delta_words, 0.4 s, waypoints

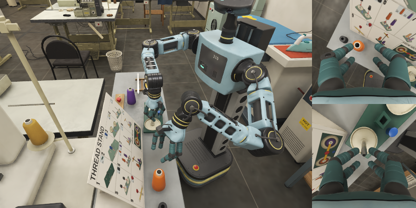R -3 655 658, 0 100 0, 77 0 64, 19, tips 19 -18 131, 19 18 131, -19 18 131, -19 -17 131. L 27 563 376, -40 88 -25, -54 0 84, 46, tips 19 31 131, 19 -31 131, -19 -31 131, -19 31 131. Base. Camera 754, 0 66 76, 100 -1 0

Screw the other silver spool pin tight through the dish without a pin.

R right 7 away 11 ccw 41 close 13t500504500i500492499m500493500r500507500 L right 0 tipaway 0 close 1t500500500i500500500m500500500r500500500 B500500500
